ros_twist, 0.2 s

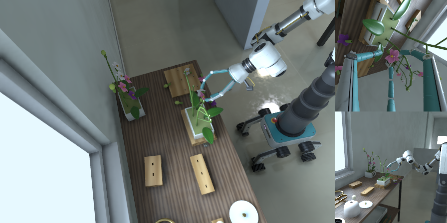R 622 -18 211, 76 3 -65, 65 5 76, 63, tips 0 -38 200, 33 19 200, -33 19 200. Base. Camera 812 496 1079, 1 -48 -88, -98 18 -10

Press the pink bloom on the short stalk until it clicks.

twist: {linear: {x: 0.020, y: 0.001, z: 0.026}, angular: {x: -0.89, y: 0.28, z: 0.94}}
gripper: {position: 0.041}
thumb: {thumb_x: 0.000, thumb_y: 0.046, thumb_z: 0.000}
index: {index_x: -0.039, index_y: -0.026, index_z: 0.000}
middle: {middle_x: 0.042, middle_y: -0.024, middle_z: 0.000}
cmd_vel: {linear: {x: 0.000, y: 0.000}, angular: {z: 0.00}}
